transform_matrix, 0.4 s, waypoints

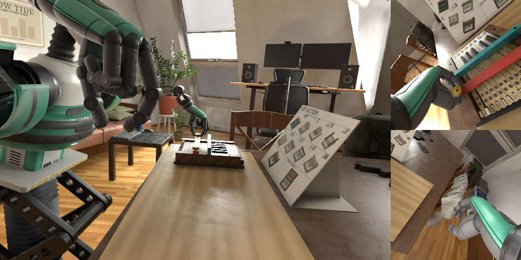R 420 -383 303, 1 0 -100, 100 -1 1, 22, tips 15 28 124, 24 65 125, 6 65 125, -10 40 66, -22 39 59. L 408 534 92, -1 0 -100, -100 -7 1, 20, tips 15 -29 124, 24 -64 126, 6 -64 125, -10 -40 63, -21 -39 57. Base. Camera 545 -659 352, -12 97 -20, 99 14 5
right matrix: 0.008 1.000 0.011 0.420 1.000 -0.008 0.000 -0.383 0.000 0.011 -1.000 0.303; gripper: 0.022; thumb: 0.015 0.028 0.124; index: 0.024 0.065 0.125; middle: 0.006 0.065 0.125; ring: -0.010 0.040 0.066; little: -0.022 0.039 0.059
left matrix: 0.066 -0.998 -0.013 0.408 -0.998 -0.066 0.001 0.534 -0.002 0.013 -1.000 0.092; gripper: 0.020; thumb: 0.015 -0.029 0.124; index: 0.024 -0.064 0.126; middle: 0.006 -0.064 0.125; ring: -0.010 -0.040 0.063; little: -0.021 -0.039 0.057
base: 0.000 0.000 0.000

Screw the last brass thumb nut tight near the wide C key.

right thumb: 0.014 0.028 0.124; little: -0.021 0.039 0.059
left matrix: -0.707 -0.707 -0.013 0.408 -0.707 0.707 0.001 0.535 0.009 0.010 -1.000 0.093; gripper: 0.006; thumb: 0.016 -0.036 0.122; index: 0.023 -0.058 0.124; middle: 0.006 -0.060 0.124; ring: -0.010 -0.040 0.060; little: -0.021 -0.040 0.053
